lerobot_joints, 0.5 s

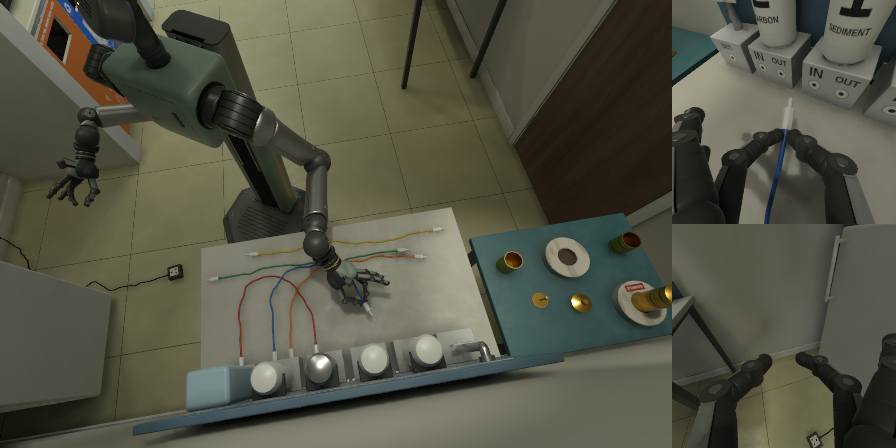R joints -24 5 46 136 -69 -15 129, 438 -317 123, 88 32 -35, 34 -94 -1, 26, tips 0 -23 145, 23 102 129, 0 21 147, -23 103 129. L joints -25 22 42 118 9 -71 115, 326 725 88, 26 75 -61, 88 -45 -17, 2, tips 0 12 145, 23 -90 138, 0 -8 147, -23 -91 137. Torso joints 752. Base. Camera 515 786 1138, -34 -21 -92, -43 90 -5
{"right_j1.pos": -24.3, "right_j2.pos": 5.1, "right_j3.pos": 46.3, "right_j4.pos": 135.5, "right_j5.pos": -69.0, "right_j6.pos": -14.7, "right_j7.pos": 129.1, "right_grip.pos": 21, "right_thumb_x.pos": 0.0, "right_thumb_y.pos": -22.9, "right_thumb_z.pos": 145.0, "right_index_x.pos": 23.0, "right_index_y.pos": 102.4, "right_index_z.pos": 129.1, "right_middle_x.pos": 0.0, "right_middle_y.pos": 21.1, "right_middle_z.pos": 146.7, "right_ring_x.pos": -23.0, "right_ring_y.pos": 102.8, "right_ring_z.pos": 128.8, "left_j1.pos": -25.0, "left_j2.pos": 22.3, "left_j3.pos": 42.4, "left_j4.pos": 117.8, "left_j5.pos": 9.5, "left_j6.pos": -71.3, "left_j7.pos": 114.9, "left_grip.pos": 2, "left_thumb_x.pos": 0.0, "left_thumb_y.pos": 12.1, "left_thumb_z.pos": 144.7, "left_index_x.pos": 23.0, "left_index_y.pos": -90.3, "left_index_z.pos": 138.3, "left_middle_x.pos": 0.0, "left_middle_y.pos": -7.5, "left_middle_z.pos": 146.9, "left_ring_x.pos": -23.0, "left_ring_y.pos": -91.3, "left_ring_z.pos": 137.3, "t1.pos": 751.8, "forward.pos": 0.0, "left.pos": 0.0, "turn_left.pos": 0.0}

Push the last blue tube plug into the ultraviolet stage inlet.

{"right_j1.pos": -24.3, "right_j2.pos": 5.0, "right_j3.pos": 46.3, "right_j4.pos": 135.4, "right_j5.pos": -69.0, "right_j6.pos": -14.6, "right_j7.pos": 128.9, "right_grip.pos": 21, "right_thumb_x.pos": 0.0, "right_thumb_y.pos": -22.5, "right_thumb_z.pos": 145.0, "right_index_x.pos": 23.0, "right_index_y.pos": 102.4, "right_index_z.pos": 129.0, "right_middle_x.pos": 0.0, "right_middle_y.pos": 20.6, "right_middle_z.pos": 147.0, "right_ring_x.pos": -23.0, "right_ring_y.pos": 102.6, "right_ring_z.pos": 129.3, "left_j1.pos": -15.5, "left_j2.pos": 14.6, "left_j3.pos": 45.0, "left_j4.pos": 116.6, "left_j5.pos": -15.6, "left_j6.pos": -64.2, "left_j7.pos": 108.5, "left_grip.pos": 0, "left_thumb_x.pos": 0.0, "left_thumb_y.pos": 6.6, "left_thumb_z.pos": 142.4, "left_index_x.pos": 23.0, "left_index_y.pos": -94.5, "left_index_z.pos": 135.6, "left_middle_x.pos": 0.0, "left_middle_y.pos": 2.1, "left_middle_z.pos": 142.5, "left_ring_x.pos": -23.0, "left_ring_y.pos": -97.1, "left_ring_z.pos": 133.6, "t1.pos": 752.2, "forward.pos": 0.0, "left.pos": -0.1, "turn_left.pos": 0.0}
